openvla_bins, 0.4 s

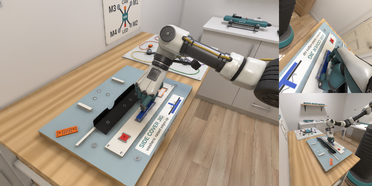R 32 43 631, -15 74 66, -51 51 -69, 25, tips 16 19 106, 16 75 108, 6 44 65, -10 41 58, -21 41 53. Base. Camera 459, 4 -79 -61

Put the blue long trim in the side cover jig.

129 129 129 128 129 130 27 128 128 128 128 128 128 128 128 128 128 128 128 128 128 128 128 128 128
